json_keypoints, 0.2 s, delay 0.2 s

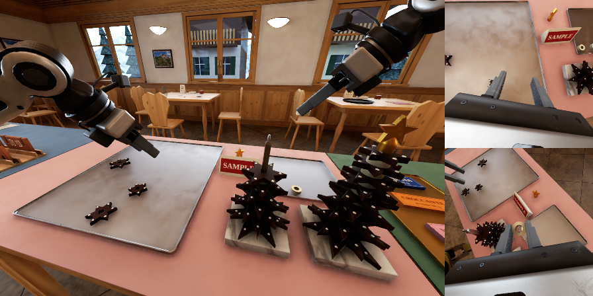R 506 -94 1061, 25 59 -77, 92 -38 0, 26. L 413 277 961, 51 -19 -84, -35 -94 0, 53. Base. Camera 129 19 1132, 87 19 -45, 21 -98 0
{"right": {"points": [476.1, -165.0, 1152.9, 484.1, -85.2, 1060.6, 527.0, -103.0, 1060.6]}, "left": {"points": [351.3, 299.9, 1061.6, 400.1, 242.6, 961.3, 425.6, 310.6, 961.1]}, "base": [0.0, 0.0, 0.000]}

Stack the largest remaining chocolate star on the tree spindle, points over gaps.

{"right": {"points": [419.1, -130.8, 1178.8, 446.6, -58.6, 1086.4, 464.6, -68.3, 1086.5]}, "left": {"points": [372.9, 378.2, 1036.7, 435.2, 336.8, 936.1, 441.1, 409.1, 936.1]}, "base": [0.1, 0.0, 0.000]}
